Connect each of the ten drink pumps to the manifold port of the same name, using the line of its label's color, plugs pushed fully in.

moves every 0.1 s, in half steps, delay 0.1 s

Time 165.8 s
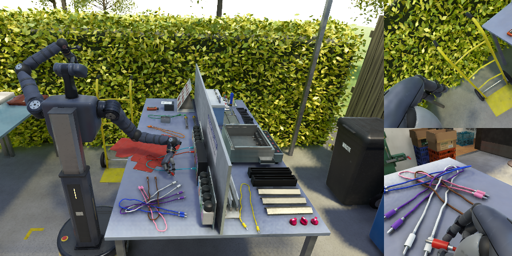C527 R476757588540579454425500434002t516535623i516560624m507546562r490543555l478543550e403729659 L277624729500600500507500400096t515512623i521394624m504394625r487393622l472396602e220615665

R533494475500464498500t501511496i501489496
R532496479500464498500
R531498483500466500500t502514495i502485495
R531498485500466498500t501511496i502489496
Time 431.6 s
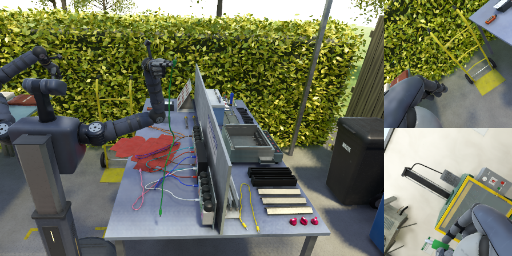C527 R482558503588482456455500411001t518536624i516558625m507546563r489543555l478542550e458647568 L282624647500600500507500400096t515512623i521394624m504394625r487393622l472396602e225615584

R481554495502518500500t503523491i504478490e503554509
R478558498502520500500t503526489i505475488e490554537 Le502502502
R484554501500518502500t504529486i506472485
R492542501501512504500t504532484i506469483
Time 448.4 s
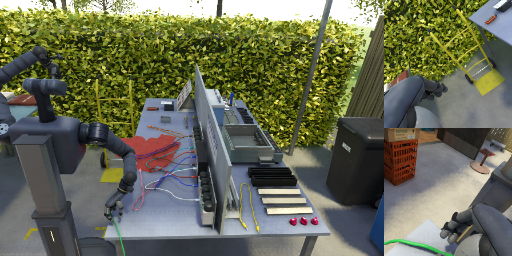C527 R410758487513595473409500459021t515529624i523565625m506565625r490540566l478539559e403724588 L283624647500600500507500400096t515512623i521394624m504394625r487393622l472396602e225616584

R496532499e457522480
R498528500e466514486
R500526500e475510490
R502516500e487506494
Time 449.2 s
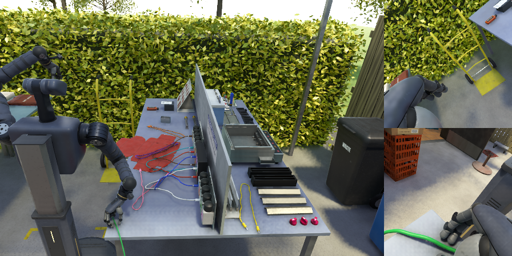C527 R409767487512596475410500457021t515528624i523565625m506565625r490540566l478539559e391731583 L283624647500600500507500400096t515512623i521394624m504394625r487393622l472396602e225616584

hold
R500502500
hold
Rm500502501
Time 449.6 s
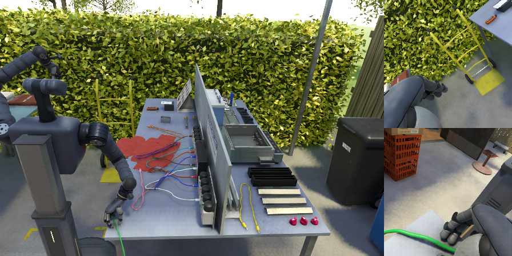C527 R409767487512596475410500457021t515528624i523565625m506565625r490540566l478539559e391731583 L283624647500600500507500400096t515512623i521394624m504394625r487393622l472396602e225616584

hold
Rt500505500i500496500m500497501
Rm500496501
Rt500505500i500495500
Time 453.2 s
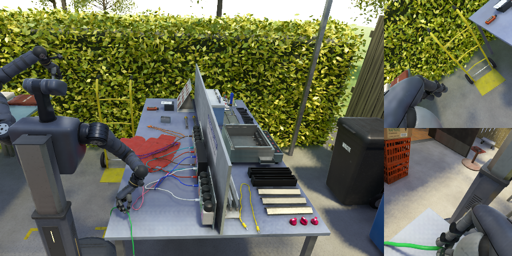C527 R423749495509596472406500467001t515536626i525550626m507554627r490543556l478542551e406724586 L283624647500600500507500400096t515512623i521394624m504394625r487393622l472396602e225616584

R543454520492502497500t502527490i495487495m498487493e523482510
R543454522492500497500e532464524
R545454522492500497500i495488495e532462526
R545452520492498497500e524472514
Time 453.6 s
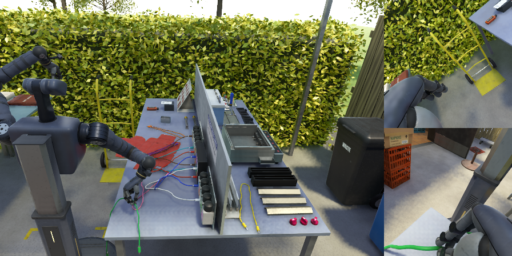C527 R432740499510594468405500468000t515537626i525550626m506554627r490543556l478542551e412719589 L283624647500600500507500400096t515512623i521394624m504394625r487393622l472396602e225616584

R543452520e527466517
R543454520498496500500e531456522
R546458518498492500500e526466515
R546462518498492500500
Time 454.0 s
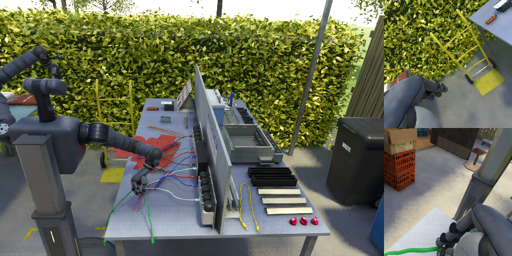C527 R443728504513592464406500466000t515537626i525549625m506554627r490543556l478542551e418711594 L283624647500600500507500400096t515512623i521394624m504394625r487393622l472396602e225615584

R546466518498492500500
R548468518496492497500e515478507
R548470518494494497500e515464517
R546470516494494497500e514468513
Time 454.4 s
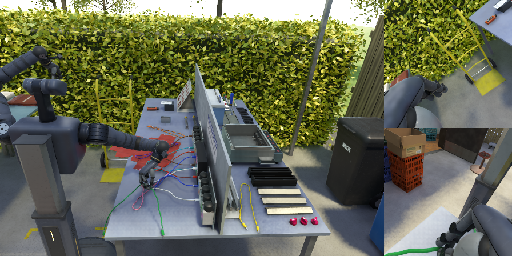C527 R453720509515592463408499460000t515537626i525549625m506554627r490543556l478542551e422706595 L283624647500600500507500400096t515512623i521394624m504394625r487393622l472396602e225616584

R548468518492496497500
R548468518493500495500
R548470516495500495500e519474505
R546472516494500497500e521460510
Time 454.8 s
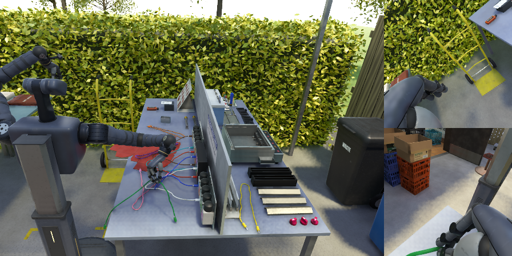C527 R464713513519589459409500458000t515537626i525549625m506554627r490543556l478542551e425701596 L283624647500600500507500400096t515512623i521394624m504394625r487393622l472396602e225615584

R546476514e522468502
R547478512
R545480512e526476492
R545478510e525462498
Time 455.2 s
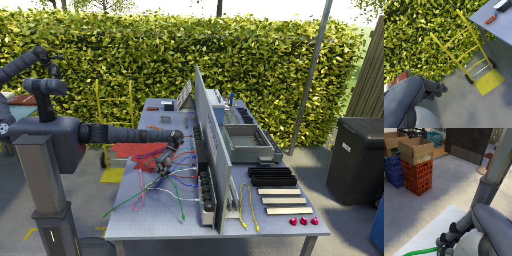C527 R474707516519588456409499458000t515537626i525549625m506553627r490543556l478542551e431694596 L283624647500600500507500400096t515512623i521394624m504394625r487393622l472396602e225616584

R545480510t502521493i497491497m500490495e525458498
R545480512498500498500t501516495i497494498m500492496e524470492
R543480512496502497500e522476490
R535484508e517476493
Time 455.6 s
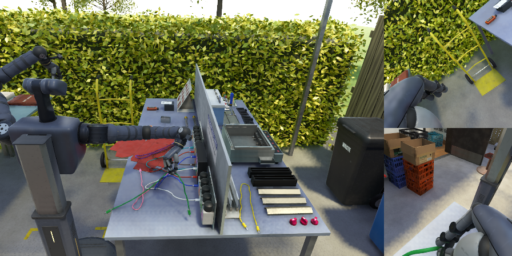C527 R483703518520588456409500458000t515537626i525550626m507553627r490543556l478542551e436687595 L283624647500600500507500400096t515512623i521394624m504394625r487393622l472396602e225616584

Rt501517494i497491497m499491496e509484497
Rt502519493i497490496
Rt502521493i497489496m499490495
Rt502524491i496488495m499489494
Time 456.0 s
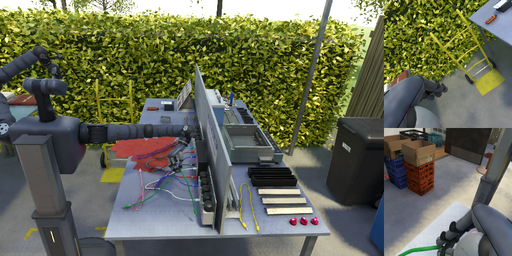C527 R489701520520587455409500459000t515537626i525551626m507553626r490543556l478542551e439683594 L283624647500600500507500400096t515512623i521394624m504394625r487393622l472396602e225615584

Rt502526490i495487495m499488494
Rt502527490
hold
Rm497488494
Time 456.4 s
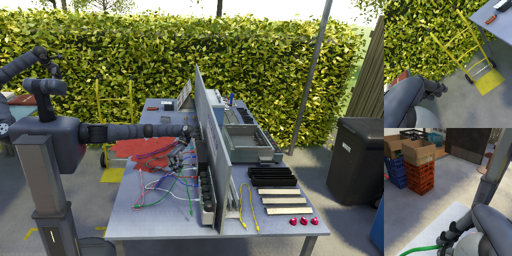C527 R489701520520587455409500459000t515538626i525551626m508553626r490543556l478542551e439683594 L283624647500600500507500400096t515512623i521394624m504394625r487393622l472396602e225615584

hold
hold
hold
R500478490494500497500
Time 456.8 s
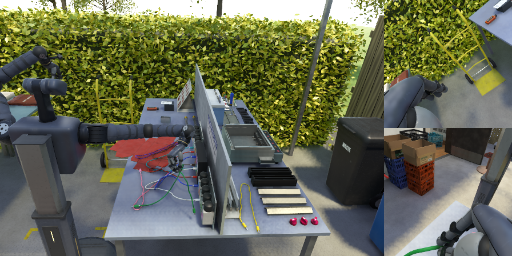C527 R489701520520587455409500459000t515538626i524552626m508553626r490543556l478542551e439683594 L283624647500600500507500400096t515512623i521394624m504394625r487393622l472396602e225615584

R498454479491498494500
R497442473491498494500
R495440471490498496500
R495440471492496497500
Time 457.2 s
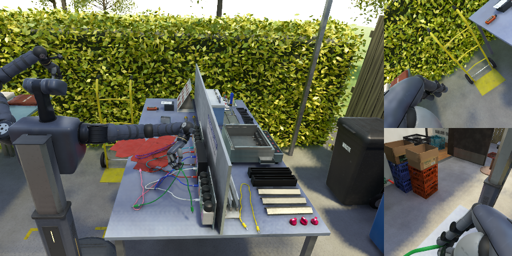C527 R489692516523584451409500458000t515538626i524552626m508553626r490543556l478542551e440683593 L283624647500600500507500400096t515512623i521394624m504394625r487393622l472396602e225615584

R499440471496494497500
R501448474498494500500
R504456476500494500500
R506462479500494500500
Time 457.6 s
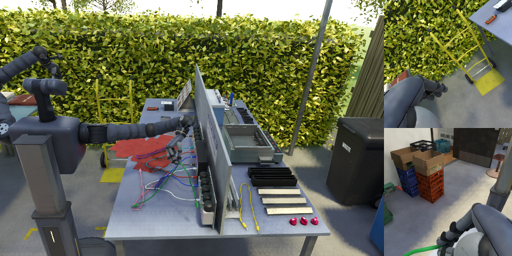C527 R489680509526582449411500455000t515538626i524551626m508553626r490543556l478542551e444680590 L283624647500600500507500400096t515512623i521394624m504394625r487393622l472396602e225615584

R507466481500494500500
R507466483500494500500
R507466483
R507466481500496500500
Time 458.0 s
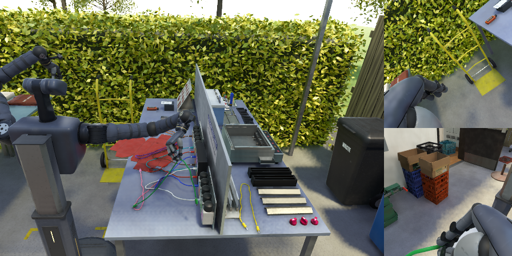C527 R490671505528582450413500451000t515538626i524551626m508553626r490543556l478542551e448676586 L283624647500600500507500400096t515512623i521394624m504394625r487393622l472396602e225615584

R507466481500496500500e515478484
R507466481500496500500e515474484
R505468485502496500500e516480480
R502480490e511488486
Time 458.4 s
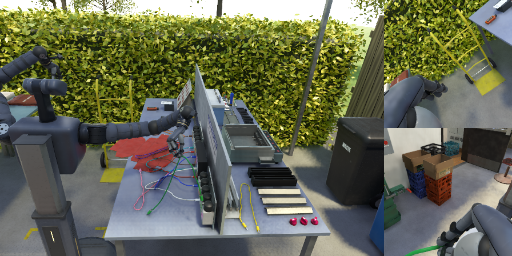C527 R492664501529582452414500448000t515538626i524551626m508553626r490543556l478542551e451671583 L283624647500600500507500400096t515512623i521394624m504394625r487393622l472396602e225616584

hold
hold
hold
hold
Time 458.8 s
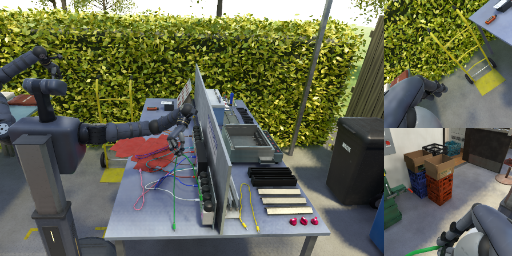C527 R493661500530583453415500448000t515538626i524551626m508553626r490543556l478542551e452670581 L283624647500600500507500400096t515512623i521394624m504394625r487393622l472396602e225616584

hold
hold
hold
hold
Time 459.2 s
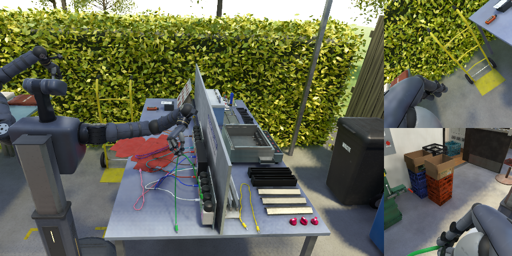C527 R493661500530583452415500448000t515538626i524551626m508553626r490543556l478542551e452670581 L283624647500600500507500400096t515512623i521394624m504394625r487393622l472396602e225616584

hold
R500508502
R499516504502502502500
R499520506
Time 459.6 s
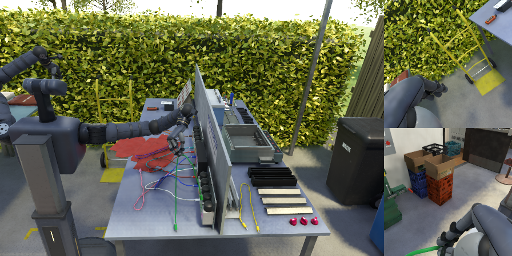C527 R493662500530583452415500448000t515538626i524551626m508553626r490543556l478542551e452670581 L283624647500600500507500400096t515512623i521394624m504394625r487393622l472396602e225616584

R497520506502502502500
R495520505502504502500
R495518507502504500500
R492514509502504500500t502520493i497489496m498490495
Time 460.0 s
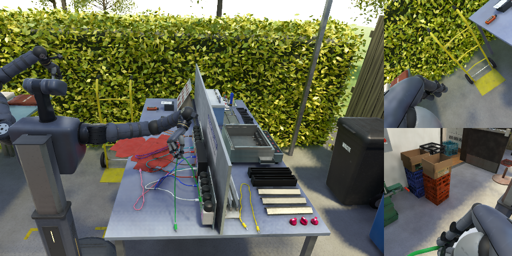C527 R492667501527584453414499450000t515538626i524551626m508553626r490543556l478542551e451671583 L283624647500600500507500400096t515512623i521394624m504394625r487393622l472396602e225616584

R486512508502504500500t501514495i498492497m498493497
R483508505502504500500
R481504507
R481502507500502500500
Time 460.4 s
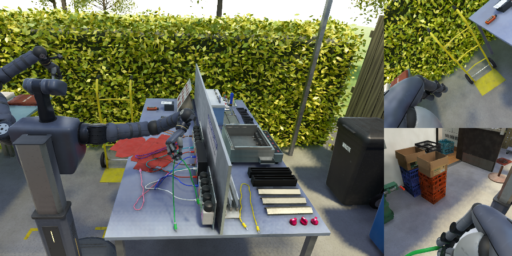C527 R489670503525585453412500452000t514537626i524550626m506552626r490543556l478542551e450673585 L283624647500600500507500400096t515512623i521394624m504394625r487393622l472396602e225616584

R479502506
R479502506500502500500
R476502508
R470504511500504502500
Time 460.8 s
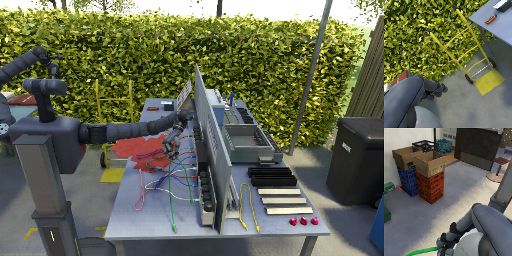C527 R485670505525585453412500453000t514537626i524550625m506552626r490543556l478542551e447674587 L283624647500600500507500400096t515512623i521394624m504394625r487393622l472396602e225616584

R463508514
R459510515500506500500
R455508516500508500500
R452508518500508500500
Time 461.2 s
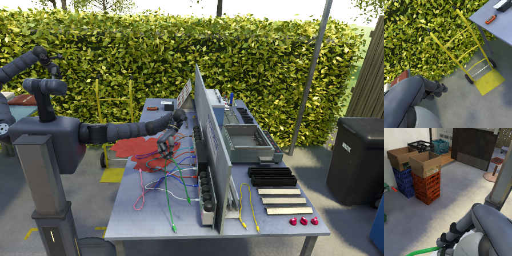C527 R478672507524585452411500455000t514537626i524550625m506552626r490543556l478542551e444677591 L283624647500600500507500400096t515512623i521394624m504394625r487393622l472396602e225616584

R454510518500506500500
R454510518500506500500
R454512518500508500500
R454520518500508500500
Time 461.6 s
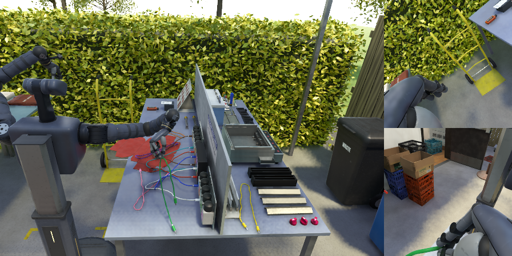C527 R466674511521585451408500460000t514537626i524550625m506552626r490543556l478542551e438681596 L283624647500600500507500400096t515512623i521394624m504394625r487393622l472396602e225616584

R455528516500508502500
R456532517500508502500
R458534519502508500500e464516522
R458534519502508500500e459508527
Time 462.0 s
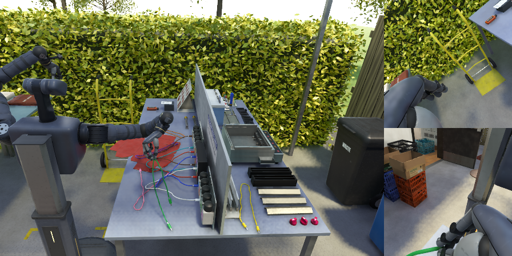C527 R456680515518585450406499466000t514537626i524550625m506552626r490543556l478542551e431687600 L283624647500600500507500400096t515512623i521394624m504394625r487393622l472396602e225616584

R456536519502508500500e456494531
R458534517504508501500e461492528
R463528516506506503500e468502519
R480516509504504503500e484502507
